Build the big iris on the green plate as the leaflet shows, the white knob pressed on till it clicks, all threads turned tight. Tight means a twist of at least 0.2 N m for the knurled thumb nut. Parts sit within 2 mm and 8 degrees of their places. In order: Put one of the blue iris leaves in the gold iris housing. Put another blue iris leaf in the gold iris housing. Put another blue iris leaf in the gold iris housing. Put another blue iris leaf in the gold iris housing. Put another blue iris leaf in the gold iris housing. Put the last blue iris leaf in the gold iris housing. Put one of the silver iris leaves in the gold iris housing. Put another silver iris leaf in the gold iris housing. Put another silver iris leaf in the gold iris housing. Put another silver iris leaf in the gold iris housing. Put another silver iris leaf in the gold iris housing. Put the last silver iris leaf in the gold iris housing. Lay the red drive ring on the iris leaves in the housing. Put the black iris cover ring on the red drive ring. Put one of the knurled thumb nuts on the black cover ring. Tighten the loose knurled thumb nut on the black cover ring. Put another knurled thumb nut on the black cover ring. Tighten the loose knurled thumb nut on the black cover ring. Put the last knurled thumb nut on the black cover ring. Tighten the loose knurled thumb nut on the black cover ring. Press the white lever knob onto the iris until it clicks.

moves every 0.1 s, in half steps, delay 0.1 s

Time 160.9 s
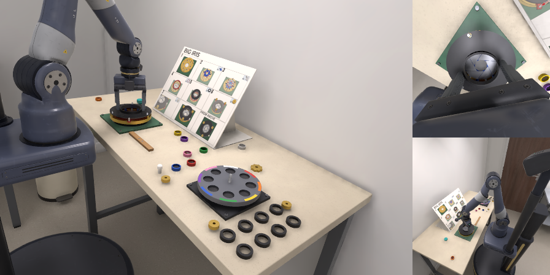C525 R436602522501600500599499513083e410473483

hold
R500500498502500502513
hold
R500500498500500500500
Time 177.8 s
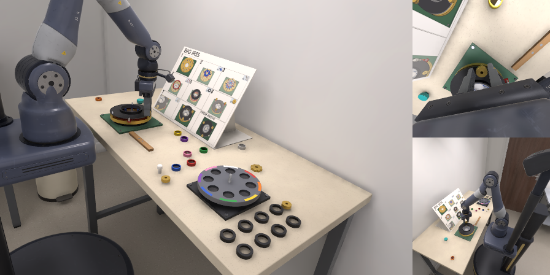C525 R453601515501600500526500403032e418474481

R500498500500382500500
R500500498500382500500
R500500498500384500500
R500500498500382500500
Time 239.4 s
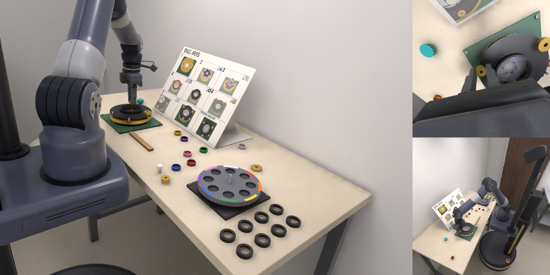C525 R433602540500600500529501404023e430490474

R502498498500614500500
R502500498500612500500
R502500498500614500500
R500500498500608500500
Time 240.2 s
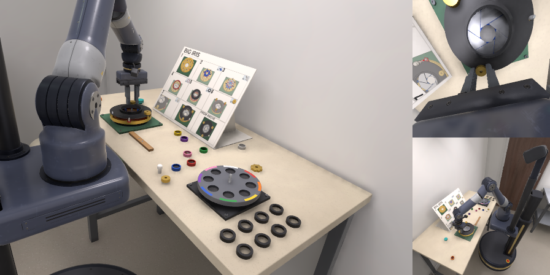C525 R433602540500600500418500443024e430490474

hold
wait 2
R502498498500522500500
R502498498500540500500
R502498498500530500500
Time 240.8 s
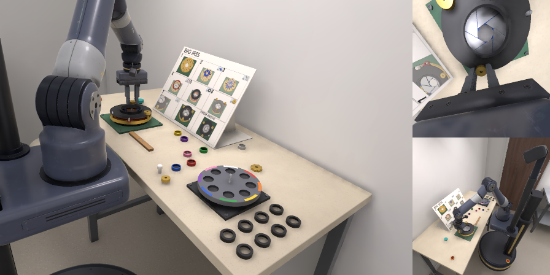C525 R433602540500600500411500455024e430490474

hold
R500498498500504500500
hold
hold
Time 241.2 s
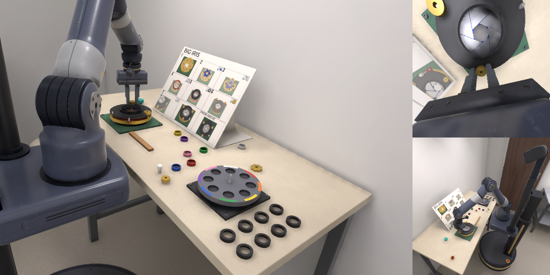C525 R433602540500600500408500460024e430490474

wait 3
R500498500502502500510
R500498500502500500508
hold
R502500498
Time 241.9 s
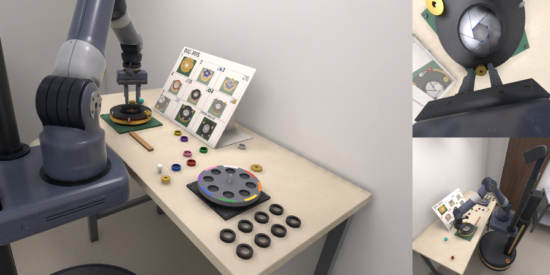C525 R433602540500600501408500460032e430490474

hold
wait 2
R499492496
R501486494
R506478482500490500500
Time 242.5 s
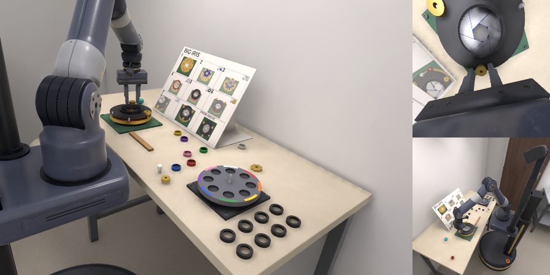C525 R433600540500600501408500460032e430490473

R515474464500478500500
R526476437500462500500
R533480415500446500500
R542488397500434500500
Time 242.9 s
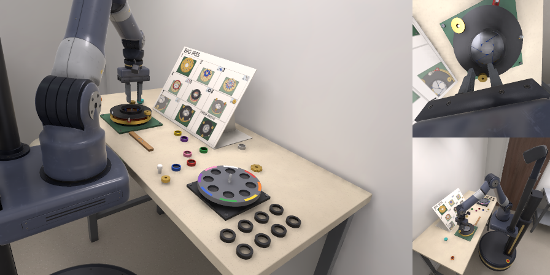C525 R438596527500600501423500436032e432482463

R545496386500428500500
R546500382498426498500
R546500382498424498503
R545500384500424500500
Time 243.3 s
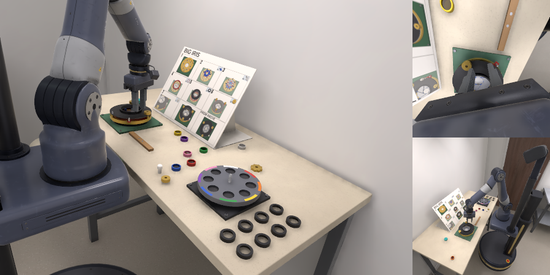C525 R449595503500600501468501405032e435474447

R546498382500424500500
R547498384498424500500
R547500384498424500500
R547500386500426498500
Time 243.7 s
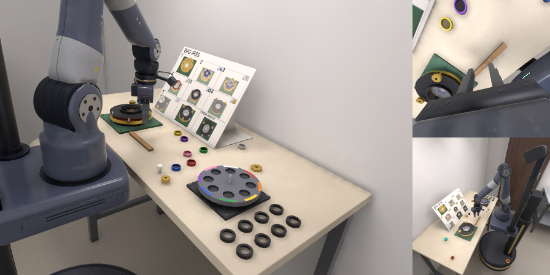C525 R459596477499600501526501403035e436469432

R547500386500424498500
R548500381498422498500
R547500384498424498500
R548500388500426500500
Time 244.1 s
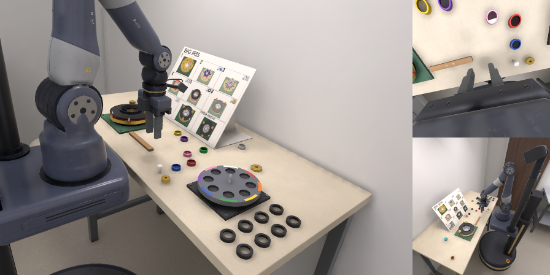C525 R469596452500600501574501433035e434467419

R546500390500428500500
R543506397498434498500
R540514408498440498500
R531524432498456498500
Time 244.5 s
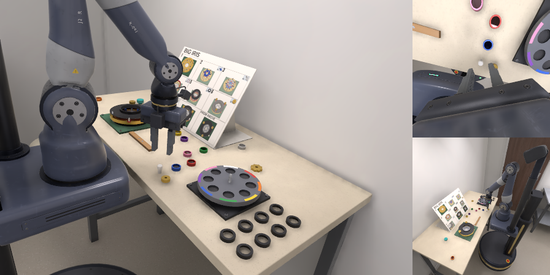C525 R478597430499600501597501477035e436467415

R519528455498472498500
R511526477498486498500
R507522492
R502512500
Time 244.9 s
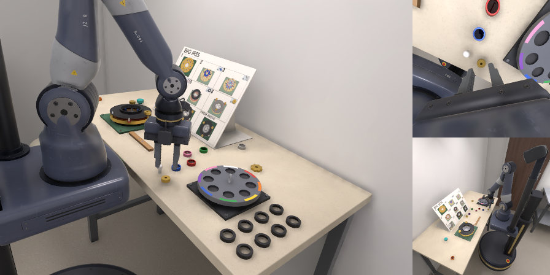C525 R481603423500600500599500490035e445469416

R500502500500500500500
hold
hold
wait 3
R500502502
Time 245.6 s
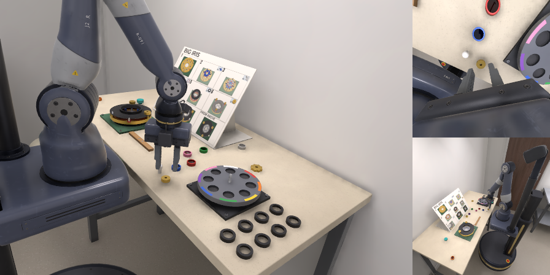C525 R481603423500600500600500490035e445469416

hold
hold
hold
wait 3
R500512498
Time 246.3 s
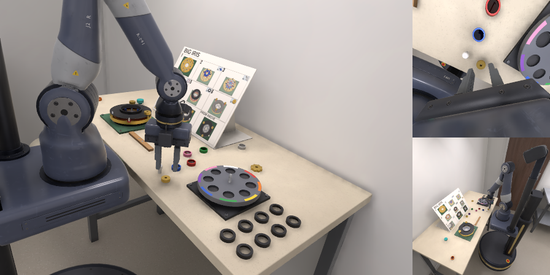C525 R481604424500600500599500490035e445469416

R497526497
R497534497
R500534498498500500500
R500526500
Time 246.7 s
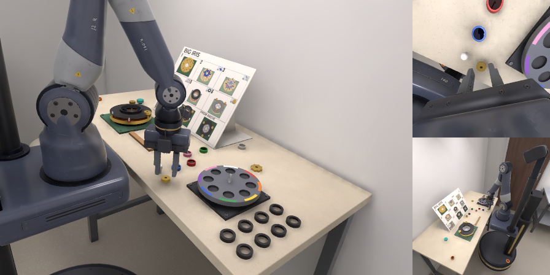C525 R481609423500600500599500490035e455472418

R500516500
R500508498
hold
hold
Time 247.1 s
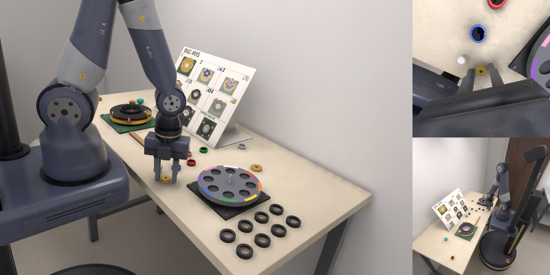C525 R481613423500600500600500490035e459473419

R498500500500500500465
hold
hold
hold
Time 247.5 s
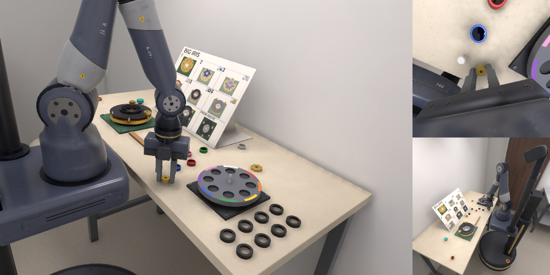C525 R481613423500600500599500490024e459473419

hold
hold
R500486500
R500468500
R497448505500494500500
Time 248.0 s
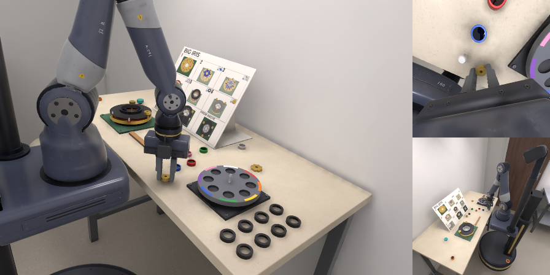C525 R481609423500600500600500490024e454471418

R491434514500486500500
R476436534500468500500
R463448555502448500500
R447468577502428500500
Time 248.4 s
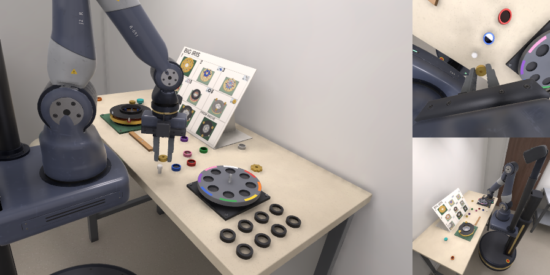C525 R476596431501600499599500514024e432467415

R436488591500412502500
R431498600500404502500
R430500603502402502500
R428500603502402502500
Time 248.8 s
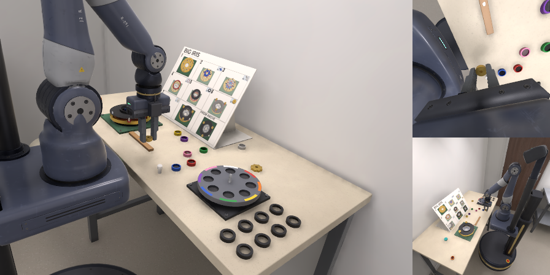C525 R461594451501600499567500574024e429467415

R428500605500402502500
R428502603501402504500
R428502603501402504500
R428502603500402502500
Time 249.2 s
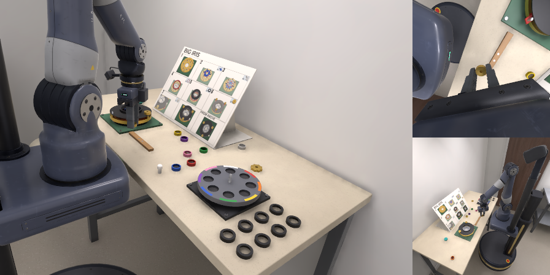C525 R445594474501600499499501600024e430468426

R430500603502402502500
R430500603501402504500
R431502600500406502500
R436502593500412502500
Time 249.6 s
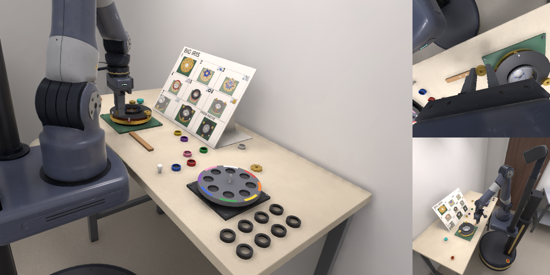C525 R429594496501600499432501574024e427471442

R445502579500424502500
R463502555500446502500
R476500534502468502500
R489500515502484502500
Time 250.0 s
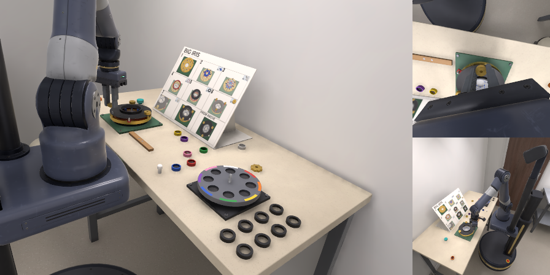C525 R420594509501600500408501539024e424475450

hold
R502500500
hold
hold
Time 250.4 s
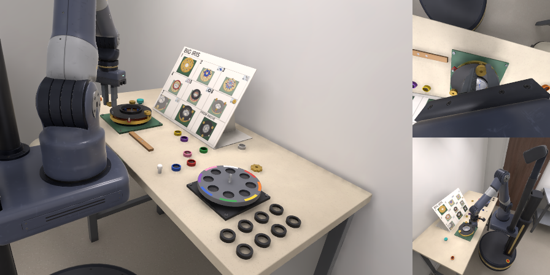C525 R420594510500600500407500537024e424475451

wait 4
R504506501
R509514504
R509518504502500498500
R504516501
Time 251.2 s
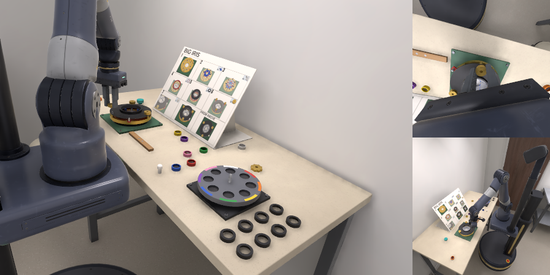C525 R421597511500600500407500537024e424476453

R502512498
R502508498
R502506498
R502504500
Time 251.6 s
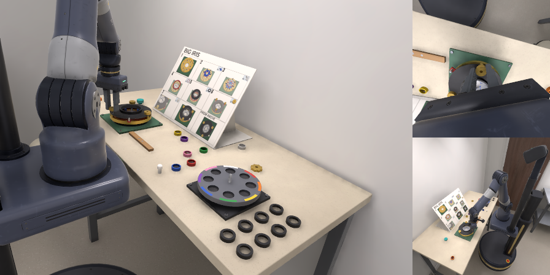C525 R421599511501600501407501537024e424477455

R500504500
R500504498
R502504498
R502504498500508500500
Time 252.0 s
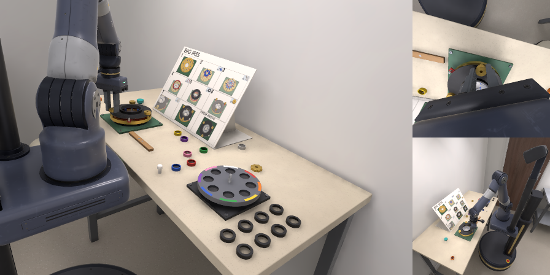C525 R421601511501600501407501537024e424478456

R502502498500550500500
R502502498500594500500
R502502498502614500500
R502502498502620500500
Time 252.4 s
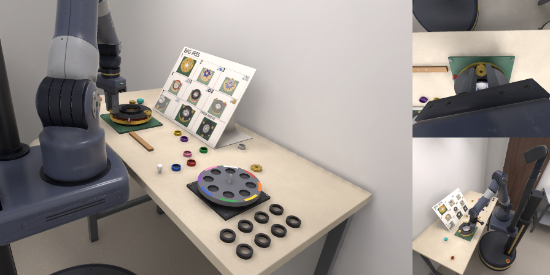C525 R421601511501600500434501575024e424478456

R502502498502622502500
R502502498502620502500
R502502500502620500500
R502502500502620500500
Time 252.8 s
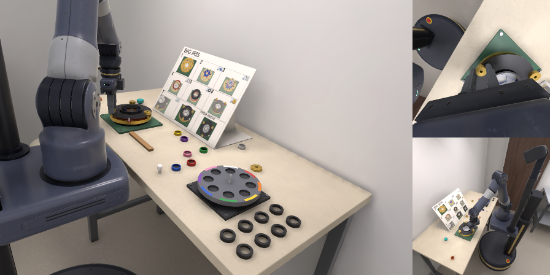C525 R421601511501600500518500598024e424478456

R502502500502618500500
R502502500502618500500
R502502500504620499500
R502502500504620499500
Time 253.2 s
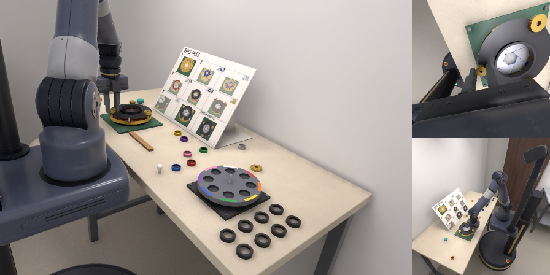C525 R421601511501600500588500547024e424478456

R502502500502620500500
R502502500502620500500
R502502500502618498500
R502502500502620498500
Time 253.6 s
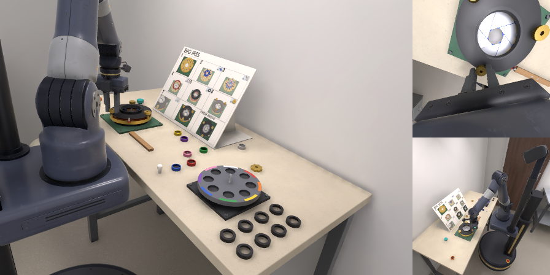C525 R421601511501600500592500460024e424478456

R502502500502620500500
R502502500502620500500
R502502500502620500500
R502502500502620500500
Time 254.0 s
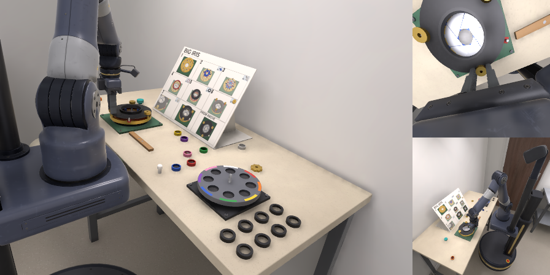C525 R421601511501600500526500403024e424478456

R502502500502620500500
R502502500503622497500
R502502500503620497500
R502502500502610500500
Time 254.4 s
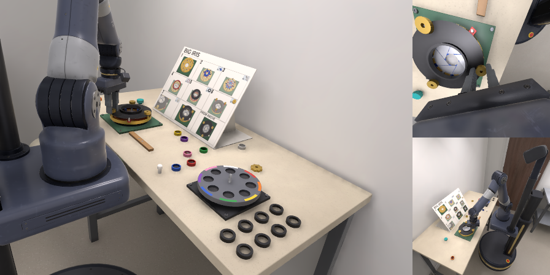C525 R421601511501600500440501420024e424478456

R502502500502568500500
R502502500502526500500
hold
hold
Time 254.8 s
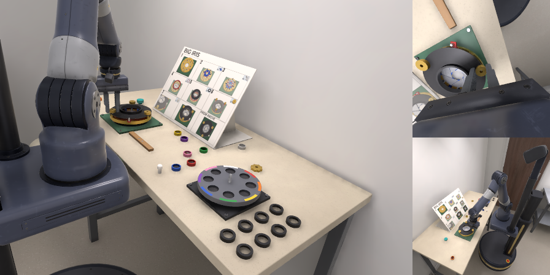C525 R421601511501600500413501451024e424478456

R502502498502500500510
R502502498502490500507
R502502500500450500500
R502500500500406500500
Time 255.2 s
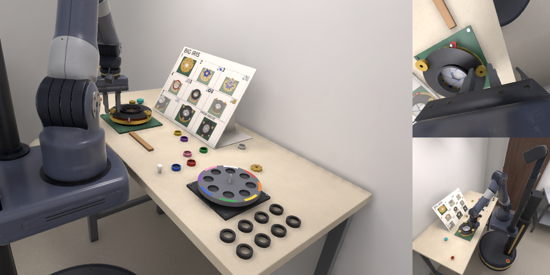C525 R421601511501600500417501444031e424478457

R502498498500386500500
R502498498500382500500
R500500498498382500500
R500500498498382500500
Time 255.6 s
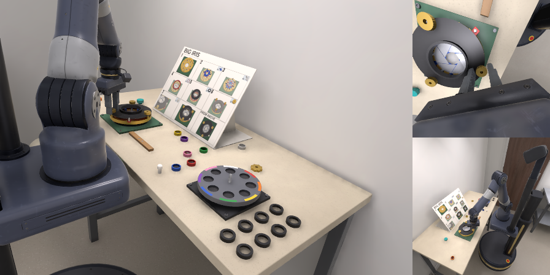C525 R421601511501600501487501401031e424478457

R500498498500380500500
R502498498500382500500
R502500498498384500500
R502500500498384500500
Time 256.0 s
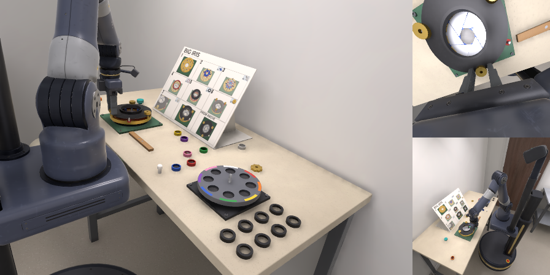C525 R421601511501600501570500428031e424478456

R500498500500382500500
R500498498500380500500
R502500498498380500500
R502500498498382500500
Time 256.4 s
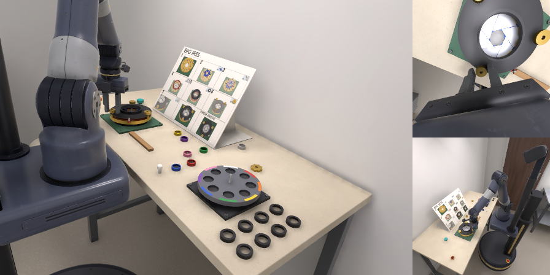C525 R421601511501600501599499510031e424478456

R500498498500382500500
R500498498500382500500
R502500498498382500500
R502500500498382500500
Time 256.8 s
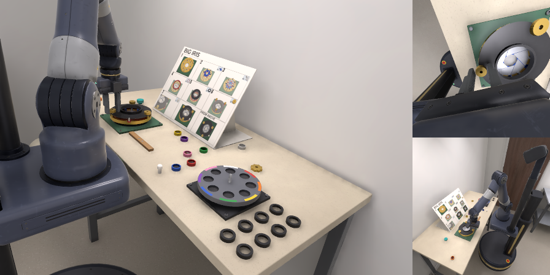C525 R421601511501600500554499584031e424478457

R500498500500382500500
R500498498500384500500
R502500498500382500500
R502500498500382500500
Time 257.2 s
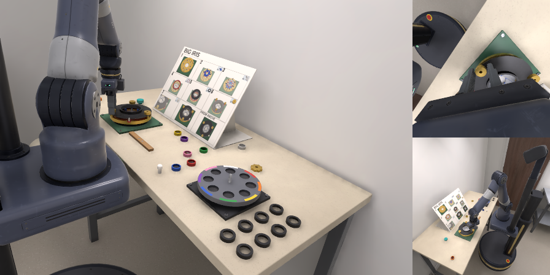C525 R421601511501600500469500595031e424478457

R500498498500382500500
R500498498498390500469
R502500498498432500500
R502500500500486500500
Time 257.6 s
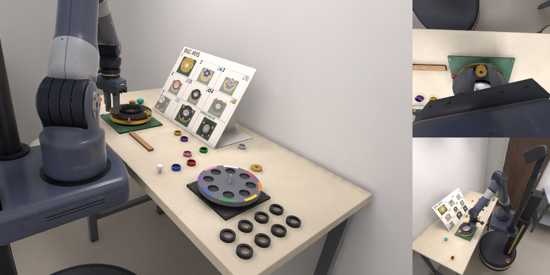C525 R421601511501600500409501541025e424478457

R502498498502546500500
R502500498502594500500
R502500498502616500500
R502500498502618500500
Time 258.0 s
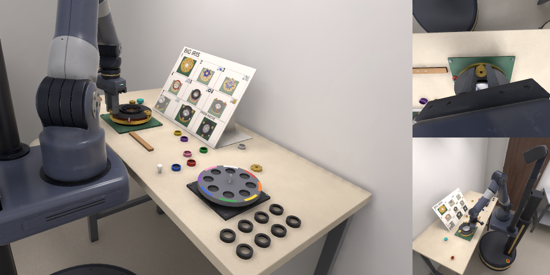C525 R421601511501600500436500576024e424478456

R502500498502618500500
R502500498502620500500
R502500500502616500500
R502500500502618500500
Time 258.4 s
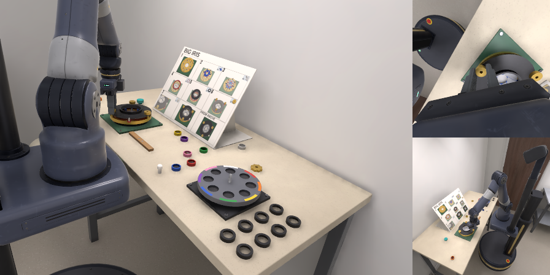C525 R421601511501600500519500598024e424478457

R502500500502618500500
R502500500502620500500
R502500500502618500500
R502500500502618498500
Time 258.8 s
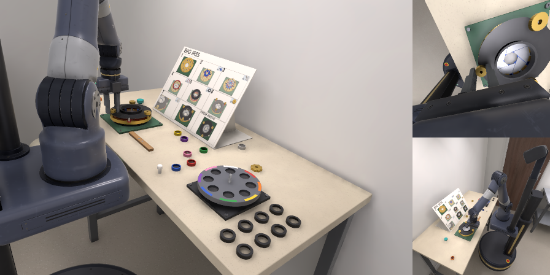C525 R421601511500600500589500546024e424478457

R502500500502618498500
R502500500502618498500
R502500500502616498500
R502500500502618498500
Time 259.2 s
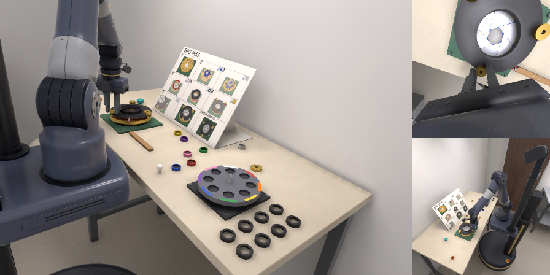C525 R421601511500600500591500459024e424478457

R502500500502620498500
R502500500502616498500
R502500500502618498500
R502500500502618498500
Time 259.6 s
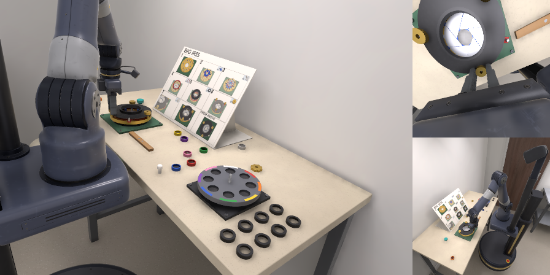C525 R421602511500600500525500403024e424478457

R502500500502620500500
R502500500502620500500
R502500500502618500500
R502500500502610500510
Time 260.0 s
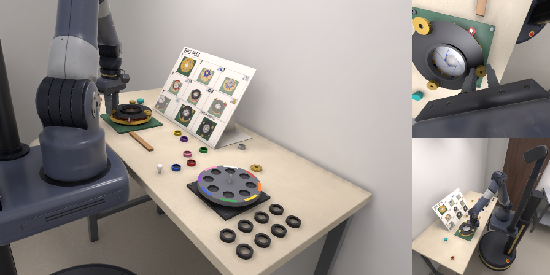C525 R421602511500600500439500421024e424478457

R502500500502566498507
R502500498502522498500
hold
R500498498500500500500
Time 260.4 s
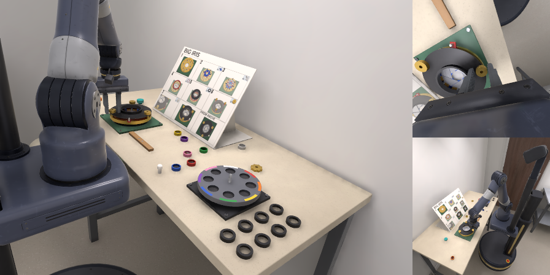C525 R421602511501600500413501451031e424478457

R500498498
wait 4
R502498498
hold
hold
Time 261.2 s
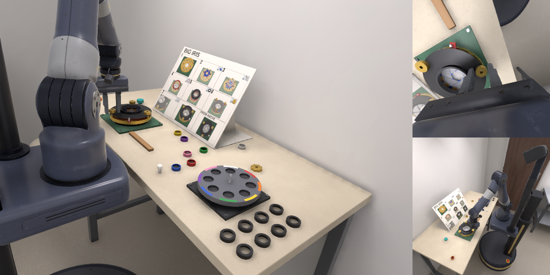C525 R421602511501600500413501451031e424478457

hold
R500500498500450500500
R500498498500400500500
R502498498498384500500
R502498498498384500500
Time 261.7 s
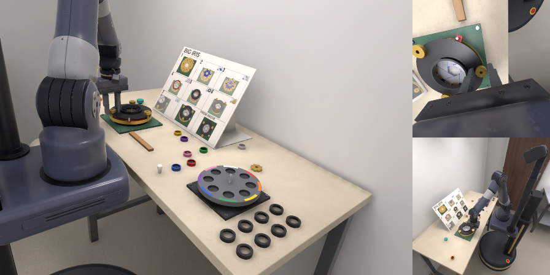C525 R421601511501600500445501416031e424478456

R502500498498382502500
R500500498500382502500
R500498500500382500500
R500498500500382500500
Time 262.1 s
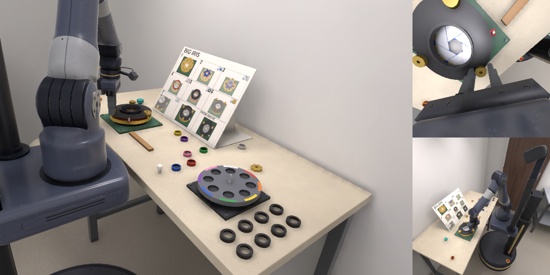C525 R421602511501600500531500405031e424478456

R502498498498380500500
R502500498498382500500
R502500498500382500500
R502498498500384500500
